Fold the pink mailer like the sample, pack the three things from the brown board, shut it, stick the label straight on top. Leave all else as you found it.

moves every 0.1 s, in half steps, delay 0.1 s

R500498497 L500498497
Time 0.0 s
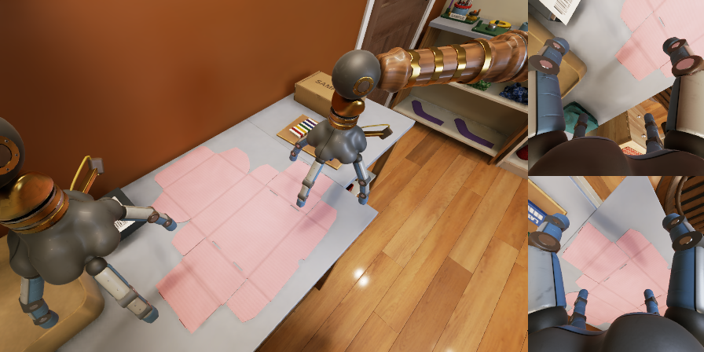C550 R540625355500600500432500427196t500390679i609500679m500609679r391500679e645547355 L434606289500600500568500573195t500610679i610500679m500390679r390500679e426544185

R500492497 L500494497
R501478498e494482501 L502480497e501484506
R501464498e494466501 L502464497e502466504
R502456497e494458501 L501454496e502456504
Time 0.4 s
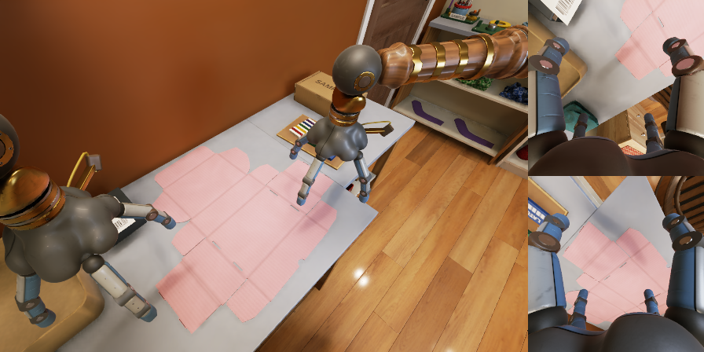C550 R540622355500600500432500427196t500390679i609500679m500609679r391500679e645545356 L434603289500600500568500573195t500610679i610500679m500390679r390500679e426543185

R501458496e492460501 L501460496e502460504
R500468497e492470501 L500470497e501470506
R500486497 L500486497
hold
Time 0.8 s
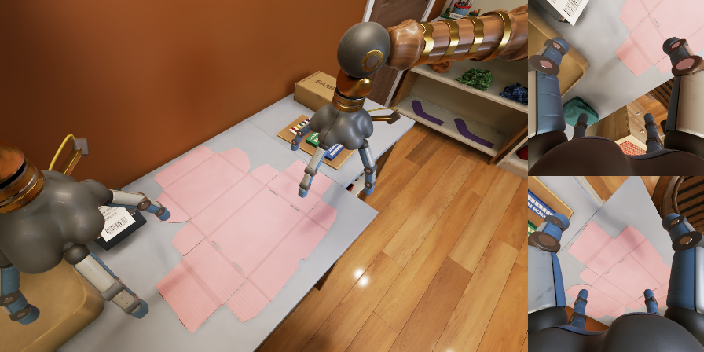C550 R540615355500600500432500427196t500390679i609500679m500609679r391500679e645537355 L434596289500600500568500573195t500610679i610500679m500390679r390500679e426534185

hold
hold
hold
R496494485494514501500t500503500i498500500m500498500r502500500 L509502482507514500500t500497500i497500500m500503500r503500500
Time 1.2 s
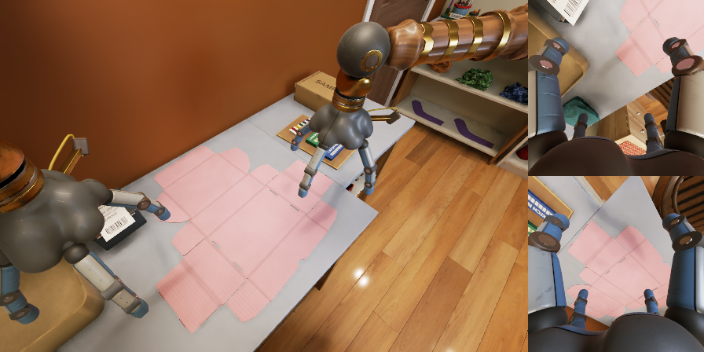C550 R540615355500600500432500427196t500390679i609500679m500609679r391500679e645536355 L434596289500600500568500573195t500610679i610500679m500390679r390500679e426534185

R492492474488528499500t500508500i492500500m500492500r508500500 L518504466513528500500t500492500i492500500m500508500r509500500
R490490467486532499500t500512500i488500500m500488500r512500500 L523506460514532501500t500488500i488500500m500512500r512500500
R490490467486532499500t500510500i489500500m500489500r511500500 L522506461514532501500t500490500i489500500m500511500r511500500
R491492468486532499500t500508500i489500500m500489500r511500500 L523506463516534499500t500492500i489500500m500511500r511500500e500520440
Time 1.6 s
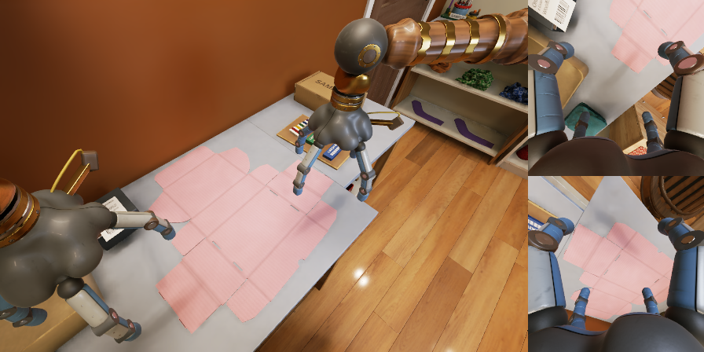C550 R539613349499600491419494442180t500400679i599500679m500599679r400500679e644540355 L438597283500600509581495558180t500600679i600500679m500400679r401500679e425537175

R490492470486532499500t500505500i489500500m500489500r511500500 L521506463516532499500t500495500i489500500m500511500r511500500e503520437
R490492470486532499500t500505500i489500500m500489500r511500500 L521506463514532501500t500495500i489500500m500511500r511500500e505520441
R490492470484532501500t500506500i489500500m500489500r511500500 L521508463514532501500t500494500i489500500m500511500r511500500e508522440
R492490471484532501500t500507500i489500500m500489500r511500500 L521506463514532498500t500493500i489500500m500511500r511500500
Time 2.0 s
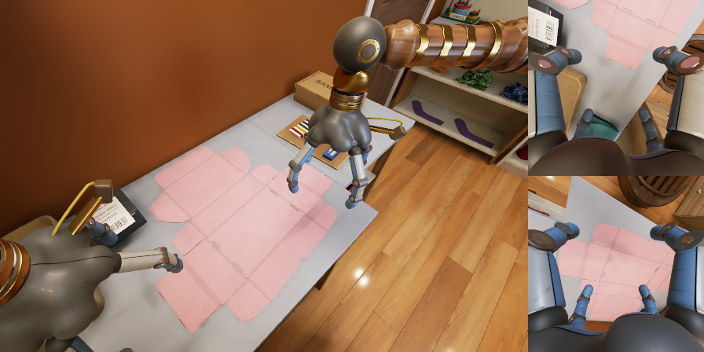C550 R536612343497598481407490465159t500408679i587500679m500587679r413500679e643544354 L442599276503598520593490535159t500592679i587500679m500413679r414500679e426542161

R493492470486532499500t500508500i489500500m500489500r511500500 L521506463514532498500t500492500i489500500m500511500r511500500
R491494468486532499500t500508500i489500500m500489500r511500500 L522508461514532501500t500491500i489500500m500511500r512500500
R491492468484532501500t500509500i489500500m500489500r511500500e502520491 L522506461514532501500t500491500i488500500m500512500r512500500
R492490471486532499500t500509500i489500500m500489500r511500500 L522506464514532498500t500491500i488500500m500512500r512500500
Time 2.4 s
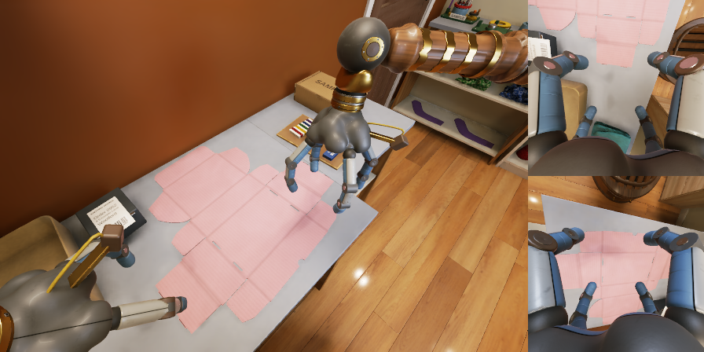C550 R534611336491595471401488491137t500418679i574500679m500574679r426500679e645550351 L447600268508595529599488509136t500582679i574500679m500426679r427500679e429547147

R493492470486532499500t500509500i488500500m500488500r512500500 L522506464514532498500t500491500i488500500m500512500r512500500e518518446
R493494470484532501500t500509500i488500500m500488500r512500500 L519508465514532501500t500491500i488500500m500512500r512500500
R493492470484532501500t500510500i488500500m500488500r512500500 L521508463514532501500t500490500i488500500m500512500r512500500
R493492470486532499500t500512500i487500500m500487500r513500500 L522506464514532498500t500488500i488500500m500512500r512500500
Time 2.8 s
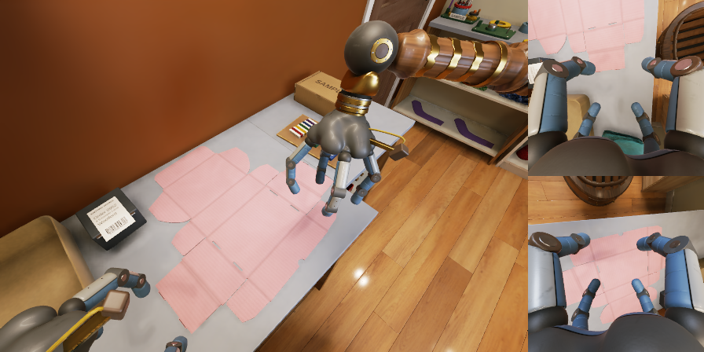C550 R532609330483592464402488517112t500429679i560500679m500560679r440500679e647555348 L452602261516592537598489483111t500571679i560500679m500440679r441500679e433552133

R493492470486532499500t500512500i487500500m500487500r513500500 L519506465513532500500t500488500i487500500m500513500r513500500
R491492468484532501500t500512500i487500500m500487500r513500500 L521508463514532501500t500488500i487500500m500513500r513500500
R491494468484532501500t500513500i493500500m500493500r507500500e515526481 L522508464514532501500t500487500i489500500m500511500r507500500e524514458
R493494470486532499500t500513499i494500499m500494499r506500499 L522508464513534500500t500487500i494500500m500506500r506500500e521510466
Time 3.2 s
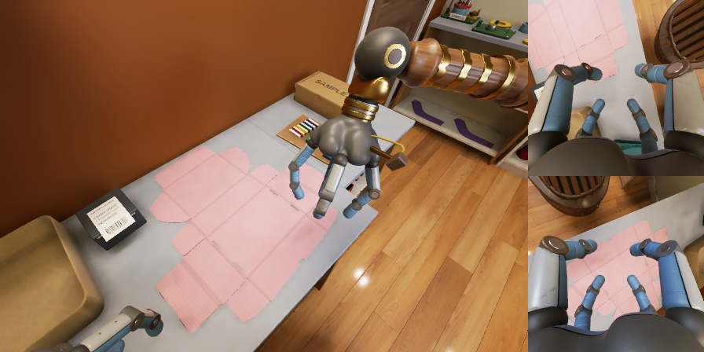C550 R529607323474587459410492542082t500444679i545500679m500545679r455500679e650561344 L457604253526587542591493459081t500556679i545500679m500455679r456500679e439557122

R493492470487532500500t500513500i496500500m500496500r504500500 L521506466513534500500t500487500i496500500m500503500e523512467
R493492470486532502500t500503499i493500498m500493498r507500498 L521506466516532499500t500497499i493500498m500506498r507500498e524514468
R495492471486528502500t500510496i480500493m500480493r520500493 L520506467513530500500t500490496i482500493m500518493r518500493e521514473
R498494483490518500500t500504500i499500500m500499500r501500500 L513504480507518500500t500498500i499500500m500501500r501500500e511508488
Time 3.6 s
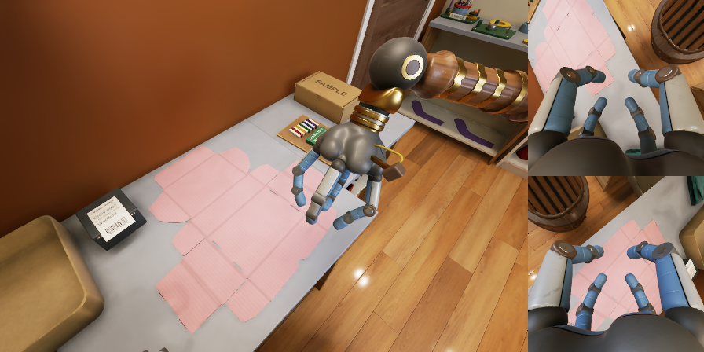C550 R527606316463583458423498564064t500456679i539500678m500539678r461500678e655567339 L461605246536583543578499437062t500544679i537500678m500462678r462500678e445559113

R500498493t500508499i493500498m500493498r507500498 Lt500491498i494500498m500507498r507500498
Rt500496502i510500503m500510503r490500503 Lt500503502i510500504m500490504r491500504
Rt500499501i506500502m500506502r494500502 Lt500501501i507500502m500493502
Rt500498501 L501498498r493500502
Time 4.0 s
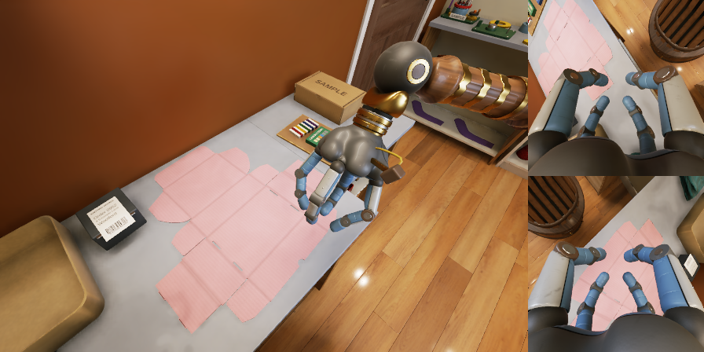C550 R527605315461582457426500568055t500461678i535500677m500535677r465500677e656569337 L462606245538582543574500433053t500539678i534500678m500466678r466500678e447560111

Ri503500501m500503501r497500501
R504498498 L502496497500502500500
R504498498 L504496495
R504498498
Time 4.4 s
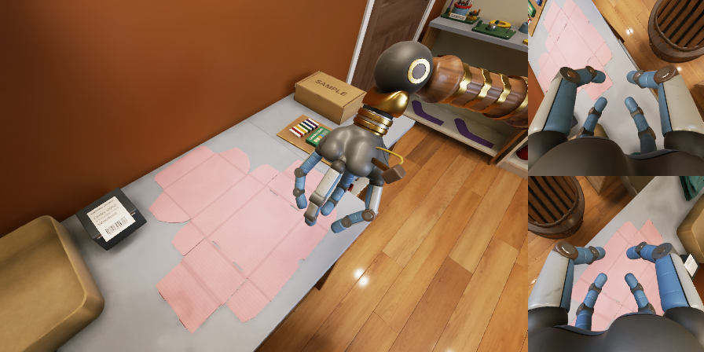C550 R527605315461582457426500567060t500460679i539500679m500539679r461500679e656569337 L463605244539582542574500432060t500540679i539500679m500460679r461500679e447560111

hold
L501500498
hold
B501496500
B504486499
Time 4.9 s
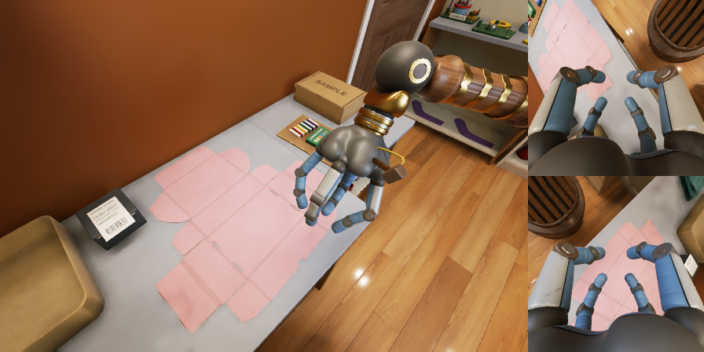C550 R527605315461582457426500567060t500460679i540500679m500540679r460500679e656569336 L463605244539582542574500432060t500540679i539500679m500460679r461500679e447560111

B508471499
B512458499
B514449498
B515446497
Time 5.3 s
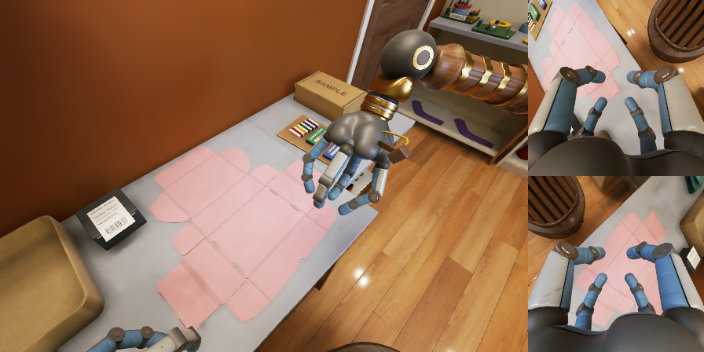C550 R534605327461582458426500568060t500460679i540500679m500540679r461500679e662569347 L469605257539582543573500432060t500540679i539500679m500460679r460500679e452560122

B514448498
B513456499
B510467499
B505481499
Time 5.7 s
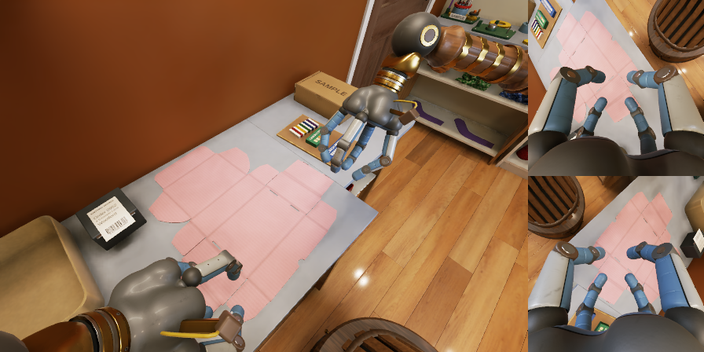C550 R547605350461582457427500568060t500460679i540500679m500540679r460500679e675569370 L481605280539582542573500432060t500540679i539500679m500460679r461500679e464560146

hold
hold
hold
hold
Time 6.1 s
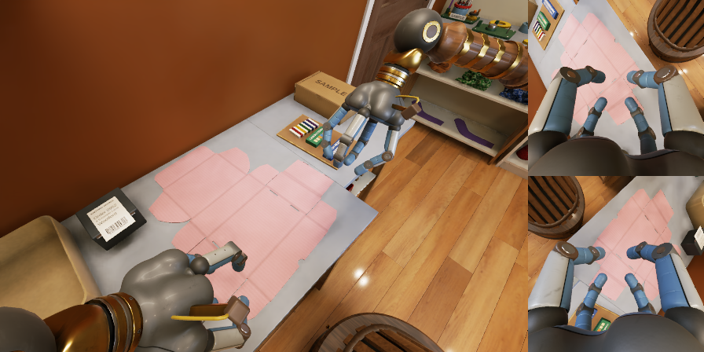C550 R547605350461582458427500568060t500460679i540500679m500540679r460500679e676569371 L481605280539582542573500432060t500540679i539500679m500460679r460500679e465560147

hold
hold
hold
hold
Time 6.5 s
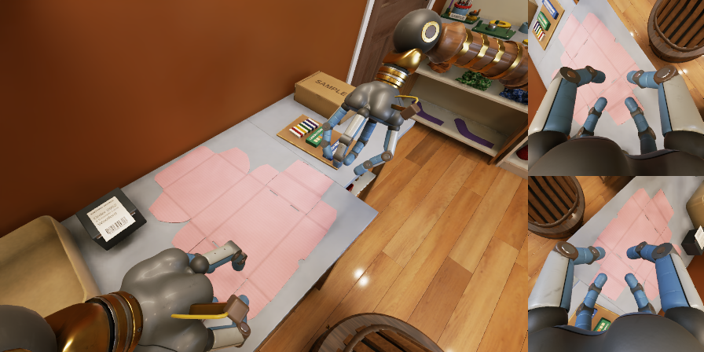C550 R547605351461582458427500568060t500460679i540500679m500540679r460500679e676569371 L482605281539582542573500431060t500540679i539500679m500460679r460500679e464560148

hold
hold
E504500
E520501
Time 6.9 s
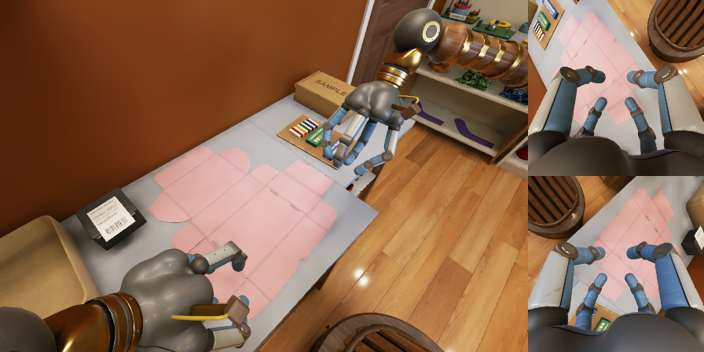C550 R547605351461582458427500568060t500460679i540500679m500540679r460500679e676569371 L482605281539582542573500432060t500540679i539500679m500460679r460500679e465560148

E538502
E546503
E534502
hold
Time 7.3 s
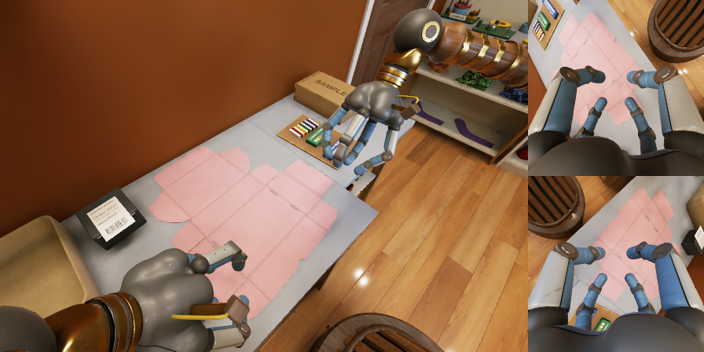C550 R547605351461582458427500568060t500460679i540500679m500540679r460500679e676569371 L482605281539582542573500432060t500540679i539500679m500460679r460500679e465560148

hold
hold
hold
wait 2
R494540497506500495500 L504540504494500505500
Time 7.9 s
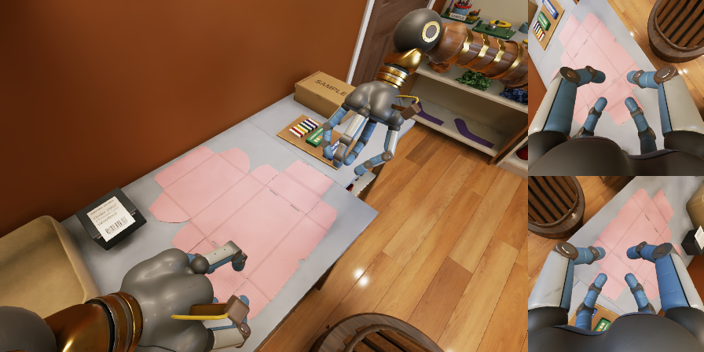C550 R547605351461582458427500568060t500460679i540500679m500540679r460500679e676569371 L482605281539582542573500432060t500540679i539500679m500460679r460500679e465560148

R489580494513500488500 L504580510487500512500
R485596492516500485500 L504596513484500515500
R485594492518500487500e460510510 L505594514484500515500e484512545
R486594491518500487500e459510508 L507592513485498516500e485512546
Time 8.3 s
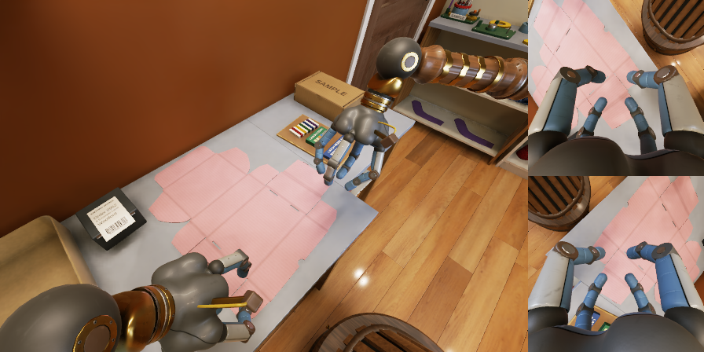C550 R544622350469588465427501568060t500460679i540500679m500540679r460500679e671572372 L482623283532588534573500431060t500540679i539500679m500460679r461500679e463563153

R488590492518500487500e454514507 L507590510485498516500
R488582492513500488500e456516502 L505582509487500512500
R489572494510500491500e462516500 L505572509490500509500
R493554493509500495500 L504554507494500508500
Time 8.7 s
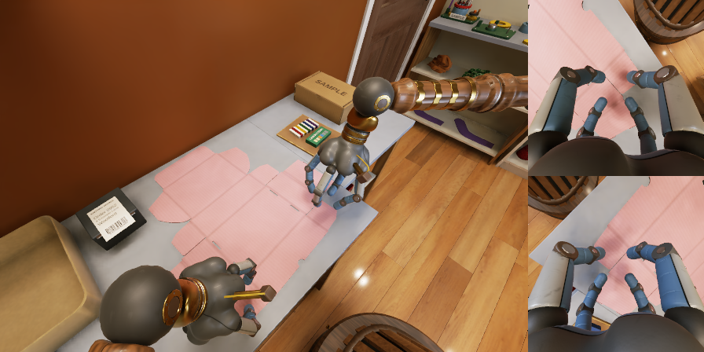C550 R542642349478594475426501568060t500460679i540500679m500540679r460500679e662575373 L482642285524594524573499432060t500540679i539500679m500460679r460500679e461566163

R497534494 L506534503
R500514497 L503514500
hold
Lr498500501
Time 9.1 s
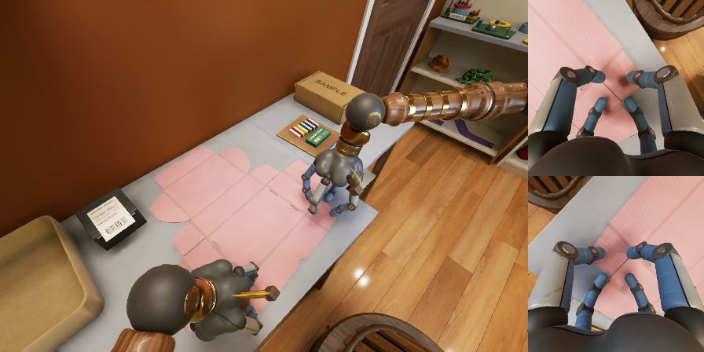C550 R541649348479595478426500568060t500460679i540500679m500540679r462500678e659577372 L483649286521595522573500432060t500540679i539500679m500460679r462500678e461569167

Rr498499501 Lr497500501
R500502497 L503500500r496500502
R497500494r497500502 L506500503r496500502
R495500488 L510500505r496500502
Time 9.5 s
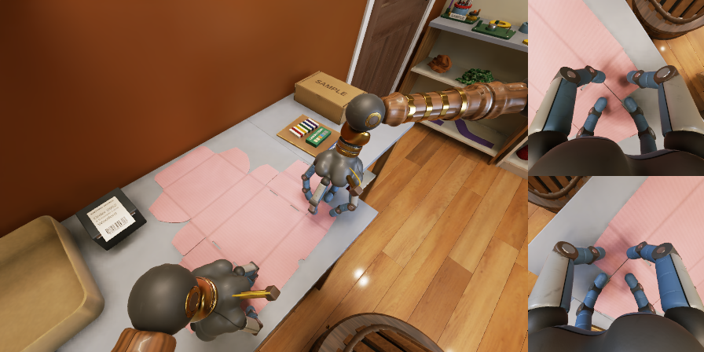C550 R541649348479595478427500568060t500460679i540500679m500540679r462500678e659577372 L483649286521595522573500432060t500540679i539500679m500460679r462500678e461569167

R493500487r496500502 L511500506r496500502
R495500488 L511502506
R495502491 L508502506r496501502
R497502494494500503500 L507502505504500496500
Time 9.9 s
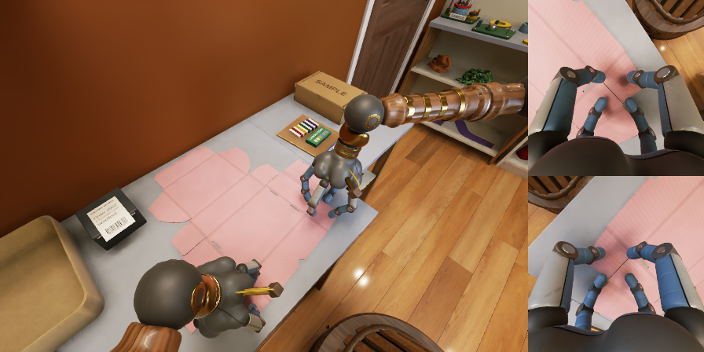C550 R540648347480596479426500568060t500460679i540500679m500540679r459500679e658577372 L484648287520595522573500432060t500540679i539500679m500460679r459500678e461569168

R503494497485500511500 L503494497512500486500
R507486502476500522500 L500486494522500477500r499500502
R508480503471500527500r501499501 L498482491529500473500r501501501
R510476505471500527500r503499500 L496476490529500473500
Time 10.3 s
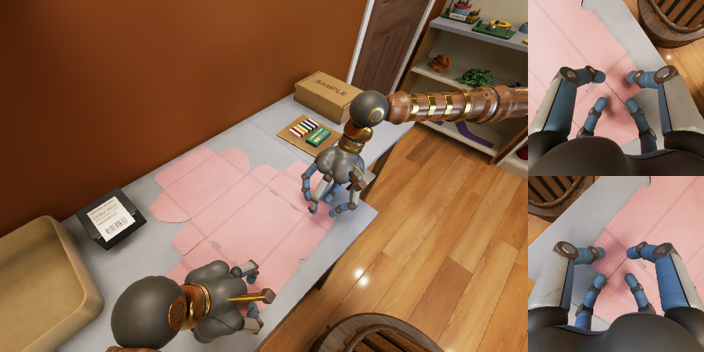C550 R540646347471590468426500568060t500460679i540500679m500540679r456500680e663579369 L484646287530590531573500432060t500540679i539500679m500460679r456500680e464571163

R508474506471500527500r505499499 L495472491529500473500r505501499
R504472504472502526500r507500499e534520463 L496472496528498474500r507500499e541524462
R497468497478500520500r509500498 L503468503522498480500r509500498
R492466488485500514500r512500497 L511466509515500486500r511499497
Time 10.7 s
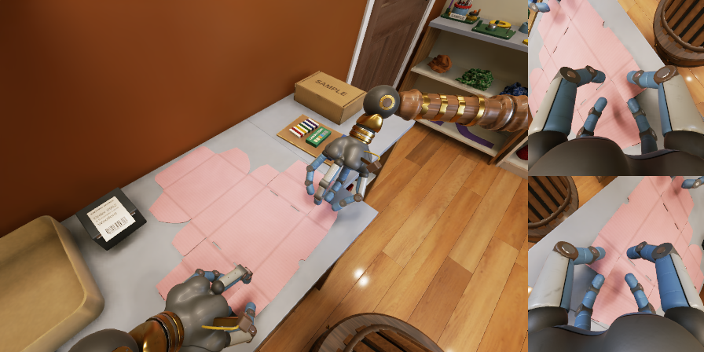C550 R541640349455575452427500568060t500460679i540500679m500540679r452499682e674584361 L483640286544575548574500432060t500540679i539500679m500460679r452501682e474576151

R485466478r515500496 L521466516509502492500r514499496
R479468471r516501495 L527468524r517499495
R473476465496498504500r515501496 L533476530r516498496
R470484465 L534484534r509498498
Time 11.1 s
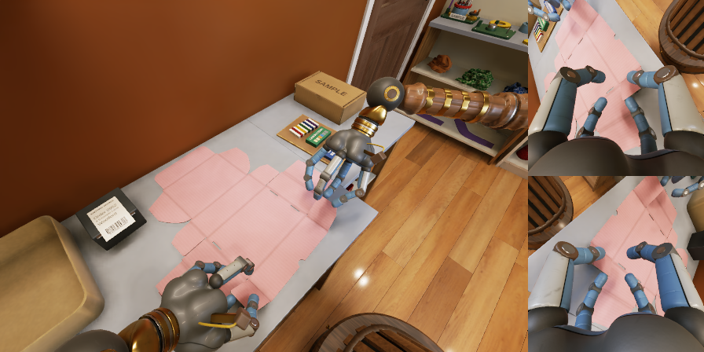C550 R538632345453572450427500568060t500460679i540500679m500540679r466500676e674583360 L486632289547572551573500432060t500540679i539500679m500460679r465501677e474576150

R466492460500500500500r499501502 L538492538501500499500r500499501
R461500454503500497500r494501503 L543500544499500501500r494498503e484508539
R460512450503500497500r490501505 L545512546497500503500r489498505
R461524454r485501507 L542524543r485498507
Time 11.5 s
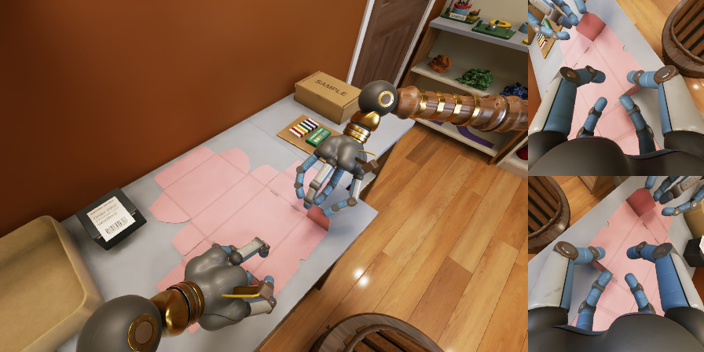C550 R530631337453573450427500568060t500460679i540500679m500540679r476500673e668585362 L494631297547573550573500432060t500540679i539500679m500460679r475500673e472577157

R466536460496500504500r485501506e472524485 L537532537506500497500r487499505
R475540466490500509500r490500503 L530538527512500492500r490500503
R484542477488500514500r492500501 L522542518513500488500
R491538487490500512500 L514540509512498489500r494501501
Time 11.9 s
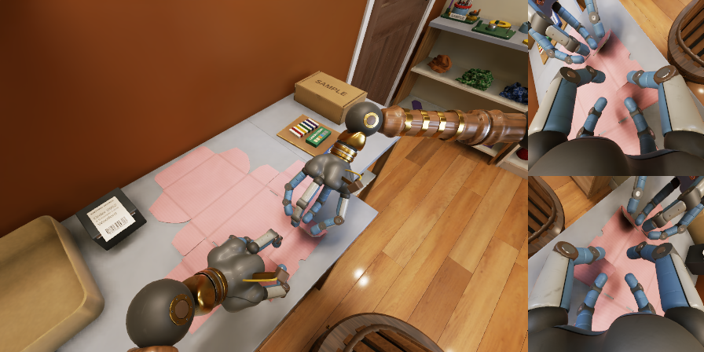C550 R523639329451569446427501568060t500460679i540500679m500540679r460501680e662591359 L501639305550569553573500432060t500540679i539500679m500460679r460499680e474583164

R497524494 L507524505
R501504499r497499501 L501504499r496501501
R510476507504500496500 L492476491496500504500r494502502
R520448519509500492500 L480448478491500508500
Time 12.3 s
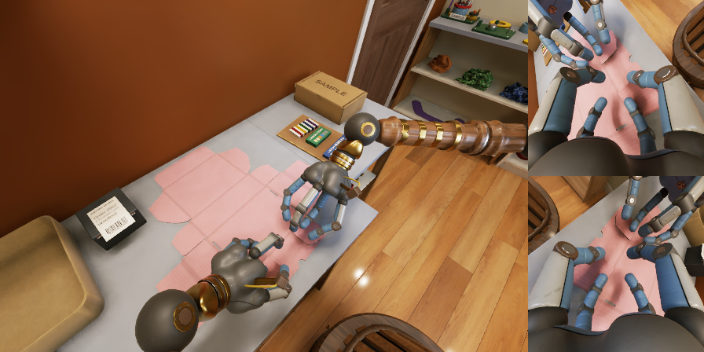C550 R523641329449566445427500568060t500460679i540500679m500540679r459500679e662593356 L501641305551566555574500432060t500540679i539500679m500460679r459499680e478587163

R530434530512500489500r497499501 L473434468487500512500e452444487
R534436534513500488500r501500500 L472436463487500512500r501500500e451440488
R534436534512500489500r503500499 L469436463490502509500r503500499
R530442530507500493500e510454537 L473440468493502507500r504500498
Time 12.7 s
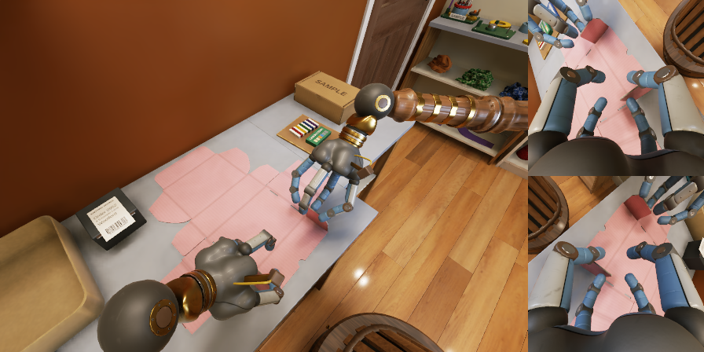C550 R529629336454575452427500568060t500460679i540500679m500540679r457500680e665586363 L495629299545575549574500432060t500540679i539500679m500460679r457501680e470577160

R518464516r503500499e505470523 L485464481
Re498492507 L497488494
R501500499
hold
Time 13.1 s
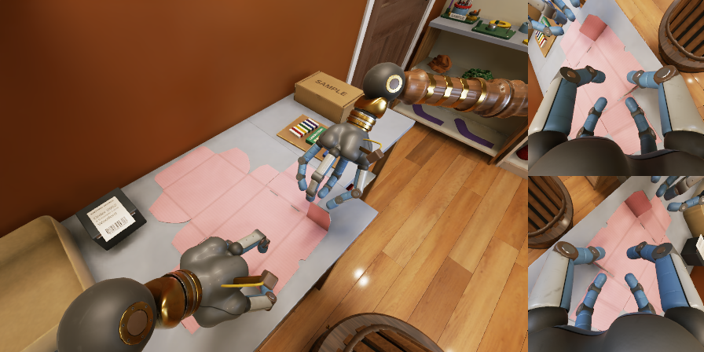C550 R532623339456577453427500568060t500460679i540500679m500540679r460500679e667580367 L492623295544577547573500432060t500540679i539500679m500460679r460501679e466571158

L501500499
hold
R501498499 L500500500
L501500501
hold
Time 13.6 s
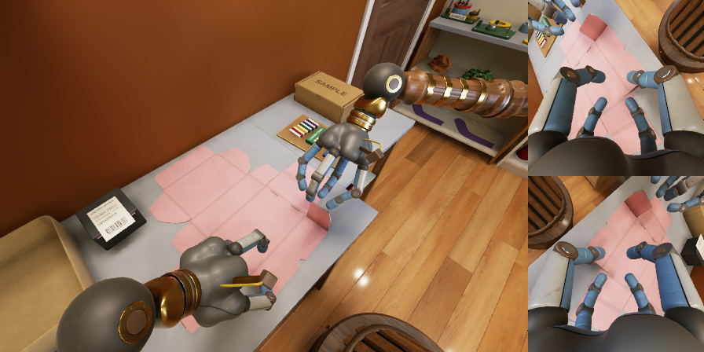C550 R532623339456576453427500568060t500460679i540500679m500540679r460500679e667580367 L492623295544577547573500432060t500540679i539500679m500460679r460501679e466571158

hold
hold
R483506532506500495500 L467506514496500504500
R463514566510500491500 L431514531490500509500
R453518579512500489500 L415518540487500512500
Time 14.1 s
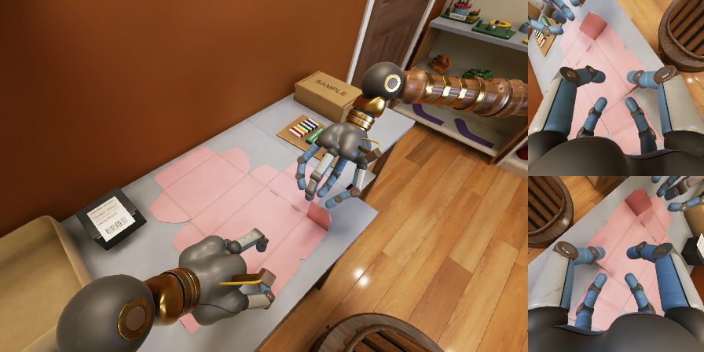C550 R530624344458579455427500568060t500460679i540500679m500540679r460500679e661577372 L487624298542579545573500432060t500540679i539500679m500460679r460501679e463569164

R453518579513500488500 L418518540487500512500e456464568
R456516576513500488500 L421516538488500514500e460464566
R457516575515500489500 L421516535488498514500e466468567
R459522570515502489500 L426522535488498514500e472472570
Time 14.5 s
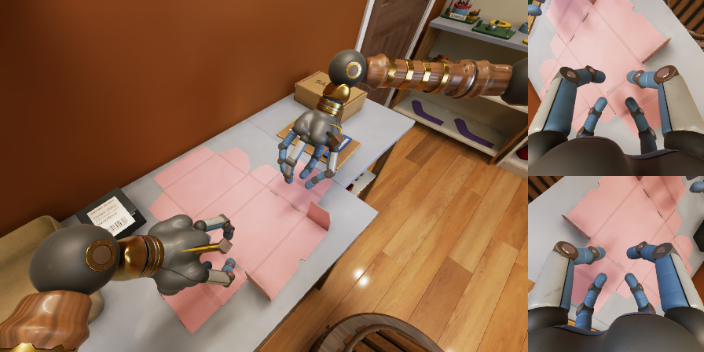C550 R520628360465585461426501568060t500460679i540500679m500540679r460500679e649571378 L470628306536585538573499431060t500540679i539500679m500460679r460501679e456563175

R458530566515502489500 L431530537488500514500e477476573
R458544558515500489500 L439544537487500515500e484484577
R461556549516500488500 L446554536487498515500e490490577
R467556538516502491500 L459556529488498514500e496496569
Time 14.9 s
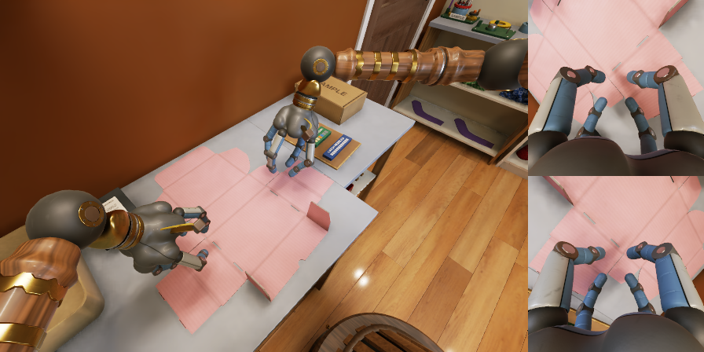C550 R511635375473591469426501568060t500460679i540500679m500540679r460500679e634565383 L454636314528591529573499431060t500540679i539500679m500460679r460501679e451558191

R473552527513502493500 L472552523491500511500e502504558
R487542512507500496500 L488542514495500507500e507510537
R496530498504500499500 L501530504e508512520
R498514491 L507514502
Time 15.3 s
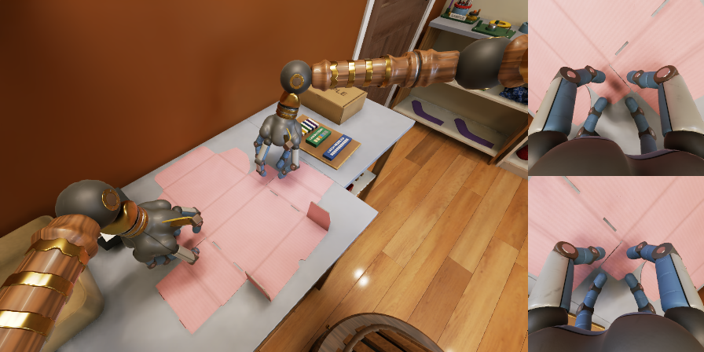C550 R505648382479595476426501568060t500460679i540500679m500540679r460500679e622565382 L447648319522595522573499432060t500540679i539500679m500460679r460501679e451559203

R495504488 L510504505
R493502490r498500501 L511502509r498500501
R493500490 L511502509r498500502
R495502491 Lr499499502
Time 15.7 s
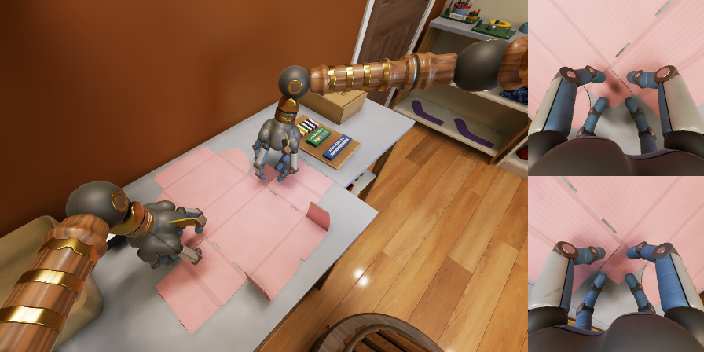C550 R504649380479595478427500568060t500460679i540500679m500540679r461500678e621565382 L448649320521595522573500432060t500540679i539500679m500460679r460501678e451559204

R497502494497500503500 L507502505503500497500
R501496499487500512500 L503496500513500488500r501499501
R506486503476500522500r502501500e536528489 L500488494524500478500r502498501
R508480503471500527500r503502500e540532485 L498482491529500473500
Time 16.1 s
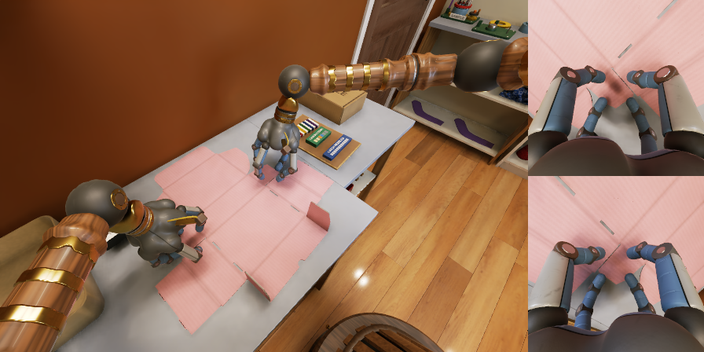C550 R504648380477594475427500568060t500460679i540500679m500540679r457499679e623566382 L448648321523594525573500432060t500540679i539500679m500460679r457501679e451560202

R508476503471500527500r505502499 L498478491531500472500r505498500
R507474505471500527500r507501499 L498474491531500474500r507499499
R506472503472500526500r509500498 L499472496529500476500r509499498e524536478
R500468494479500522500r511500497 L504468502522500480500r511500497
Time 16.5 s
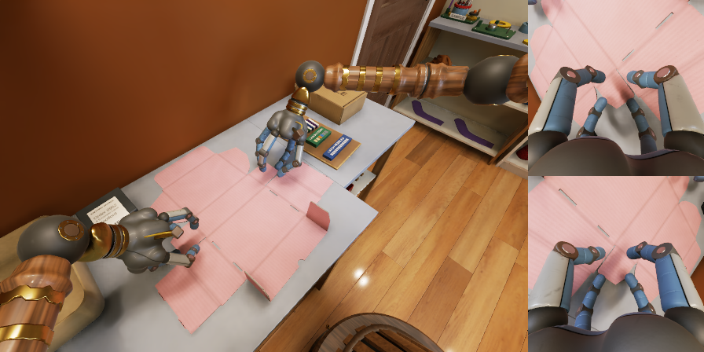C550 R505643381460581457427500568060t500460679i540500679m500540679r454501681e632573378 L447643319540581543573500432060t500540679i539500679m500460679r453499682e457569192

R493466487487500515500r513500496 L512464510516500485500r514500496
R484466477491498508500r514500496 L522464518r515500495
R477470469r514500496 L530468524r517500495
R475478466e480496505 L534476531r513500496
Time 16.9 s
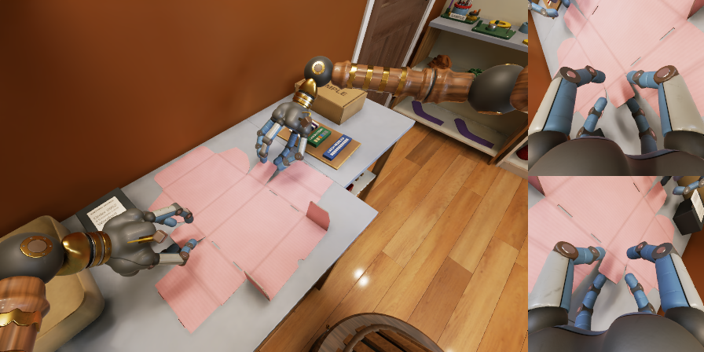C550 R504635381452572449427500568060t500460679i540500679m500540679r460500678e634576376 L447635320546572551574500432060t500540679i539500679m500460679r457500680e458571190

R472484466r501499501e479496503 L535484533
R466492460500500500500r496499503e473498500 L539492537501500499500r498501502
R462502453503500497500r493499504 L544500541499500501500r493501504
R460514450504500496500r488500506 L546512544497500503500r488501505e497496544
